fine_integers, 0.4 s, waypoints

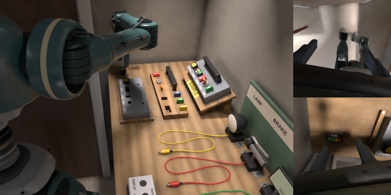R 591 -219 77, 0 0 -100, -78 -62 0, 62. L 293 196 299, 0 0 -100, 0 -100 0, 110. Base. Camera -404 -463 650, 78 10 -61, 14 -99 2
59089,-21924,7728,28298,-13638,-7,6161,29319,19616,29903,31399,26,12,11000,0,0,0

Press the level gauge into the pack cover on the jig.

61211,-21219,6328,25323,-18513,141,6161,29318,19616,29902,31395,27,10,11000,-31,6,-5
